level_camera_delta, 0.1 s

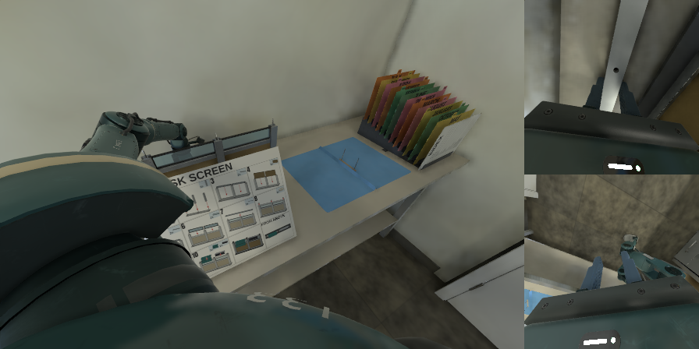R 442 279 -140, 0 100 0, -42 0 -91, 34. L -315 556 622, 1 100 0, 53 0 -85, 28. Base. Head 41 42. Camera 569, 0 67 74, 100 0 0

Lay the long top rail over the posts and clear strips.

L500495500500500500490 B500500500
